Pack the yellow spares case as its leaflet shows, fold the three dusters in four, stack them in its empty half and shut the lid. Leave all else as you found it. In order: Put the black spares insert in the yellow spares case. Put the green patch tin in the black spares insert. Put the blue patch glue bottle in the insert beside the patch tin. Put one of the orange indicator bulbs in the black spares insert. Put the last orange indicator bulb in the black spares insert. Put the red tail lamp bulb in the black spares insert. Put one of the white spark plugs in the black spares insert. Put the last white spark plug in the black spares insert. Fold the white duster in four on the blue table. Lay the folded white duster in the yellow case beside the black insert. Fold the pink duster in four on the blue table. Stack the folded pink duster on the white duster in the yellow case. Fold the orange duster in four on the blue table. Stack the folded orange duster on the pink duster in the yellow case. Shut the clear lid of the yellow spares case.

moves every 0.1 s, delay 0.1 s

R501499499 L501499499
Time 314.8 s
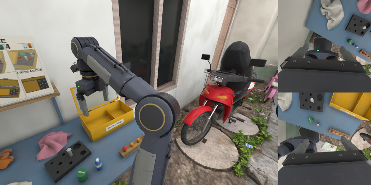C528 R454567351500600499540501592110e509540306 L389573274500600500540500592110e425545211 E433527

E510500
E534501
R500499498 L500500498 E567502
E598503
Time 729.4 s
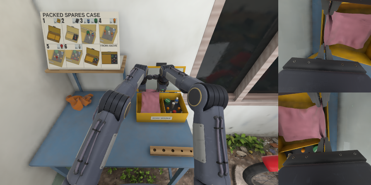C542 R532637412491593536501464593003e551562315 L505637412509593537499537407005e477571316 E500541

R499507496 L500506495
R499504488500501500500 L499503489
R499500480 L499501481500501500500
R499498475501501500500 L499498477501502500500
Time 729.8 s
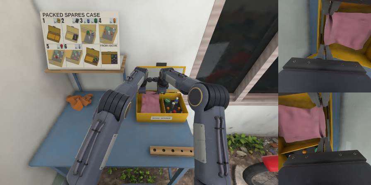C542 R532640408492593536501464593003e552558312 L505639409509593537499537407005e477566312 E500541

R500500476500502500500 L499499477500502500500
R500504477 L499503478
R499507477500501499500 L500508478500501501500
R499508477 L500509478500501501500e504490488
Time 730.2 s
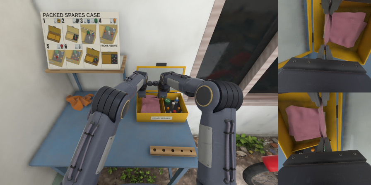C542 R532641398493593537503463593003e553552306 L505640399509592537497537407005e477559306 E500541

R499509478500501500500 L499508479500501500500e503491490
R500509482 L499510483500501500500e501494494
R500509487500501500500 L499510488500501500500e500498497
R499510489 L500510490e500500499
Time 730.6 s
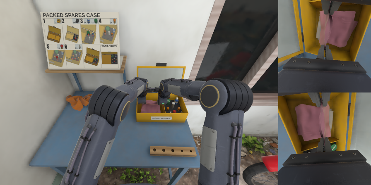C542 R532646390493593537504463593003e553549304 L505645392509592537495538407005e477555303 E500541

R499511489500501500500 L500510490500501500500e501500499
R499510489 L500510489500502500500e501499499
R499509489500501500500 L500510490e501500499
R499509491 L500509492
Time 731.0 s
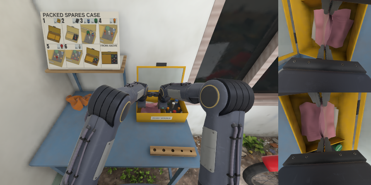C542 R532650386494593537506463593003e552548303 L505650387510593537493537407005e478555302 E500541

R500508494 L499508494
R500508495500501500500 L499508496
R500508495 L499508496500501500500
R499508496 L499508496
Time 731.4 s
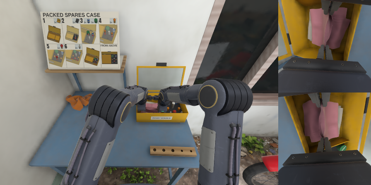C542 R532654383494593537507463593003e551549303 L505654385510593536493537407005e478555302 E500541

R499507496 L499507496
R499505496 L500506496
R499503497 L500503497
L500501498
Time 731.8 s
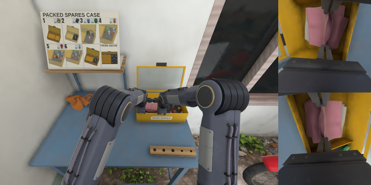C542 R531657382494593538507463593003e550549304 L505657384511593536493537407005e478556303 E500541

hold
hold
hold
R500500497 L499500497
R500501494 L499501495
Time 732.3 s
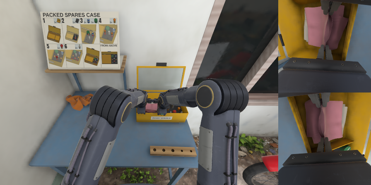C542 R531658382494593537507463593003e550549304 L505657384511593536493537407005e479556302 E500541

L500500496
hold
hold
hold
hold
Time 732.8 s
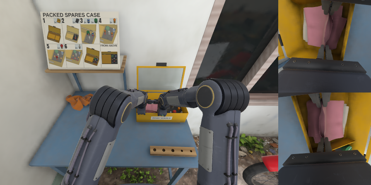C542 R532658380494593537507463593003e550549304 L505658383511593536493537407005e479555302 E500541

R499499499500500500516 L499499499500500500514
hold
hold
hold
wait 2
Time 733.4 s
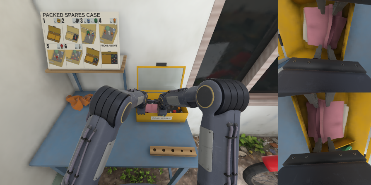C542 R531658380494593537507463593019e550549304 L505658383511593536493537407019e479555302 E500541

hold
hold
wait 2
R500497498 L500498498
R500494497 L499494496
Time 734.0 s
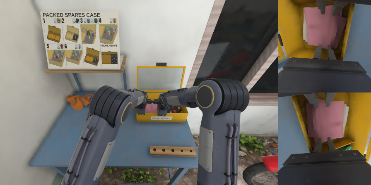C542 R531658380494593537507463593019e550549303 L505657383511593536493537407019e479555302 E500541

R500491496e498496495 L498491495
R500490495 L498490496
R500490495 L499490496
R500491495 L499490496
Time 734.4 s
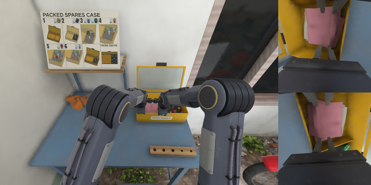C542 R532654379494593537507463593019e550546301 L504654381511593536493537407019e478553300 E500541

R501491496 L499490496
R501491496 L498490496
R500488496 L498489496
R499484498 L499485497
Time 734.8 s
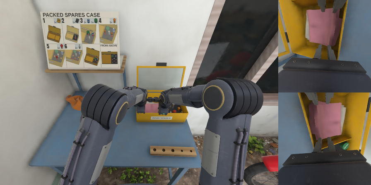C542 R532650377494593537507463593019e551544297 L504649380511593536493537407019e476550297 E500541

R499482499 L500482499
R500482499 L500482500
R500482499 L500482499
R499482499 L500482499
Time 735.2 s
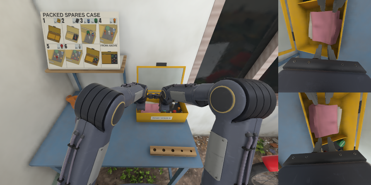C542 R532642377494593537507463593019e553542294 L504642380511593536493537407019e474547294 E500541

R499482499 L500481499e499495494
R500482500 L499482499e500496494
R500486500 L500486499
hold
